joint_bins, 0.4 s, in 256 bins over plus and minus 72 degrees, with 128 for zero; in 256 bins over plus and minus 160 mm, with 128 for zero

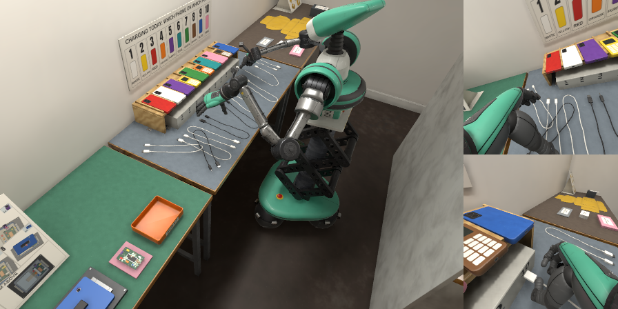R joints 79 44 -87 95 29 -91 147, 618 -255 54, 50 6 -86, 16 -99 2, 11, tips 17 28 106, 17 66 108, 6 43 73, -10 40 64, -21 39 57. L joints 5 54 33 124 53 -96 36, 436 429 203, 7 -16 -98, -91 -42 0, 96, tips 15 12 123, 21 -106 124, 4 -106 125, -13 -107 122, -28 -104 102. Torso joints 228. Base. Camera -85 1346 1014, 28 -64 -72, -88 -46 6

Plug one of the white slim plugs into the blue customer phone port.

131 154 122 145 128 170 95 29 128 128 128 128 128 128 128 128 128 128 128 129 128 128 130 128 128 128 128 128 128 128 255 128 128 128 128 128 128 128 128 128 128 128 128 128 128 128 128 128 128 128
